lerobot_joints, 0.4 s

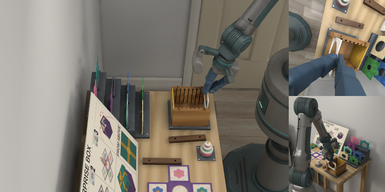R joints -26 11 137 -20 19 130, 411 155 941, 27 1 -96, 96 7 27, 1. Torso joints 158. Camera 576 1346 2122, 3 -69 -72, -100 -7 2
{"j1.pos": -26.0, "j2.pos": 10.6, "j3.pos": 137.1, "j4.pos": -19.9, "j5.pos": 18.8, "j6.pos": 130.3, "grip.pos": 1, "t1.pos": 158.3}

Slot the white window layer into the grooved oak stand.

{"j1.pos": -25.1, "j2.pos": 16.6, "j3.pos": 137.0, "j4.pos": -18.7, "j5.pos": 15.0, "j6.pos": 128.9, "grip.pos": 14, "t1.pos": 158.3}
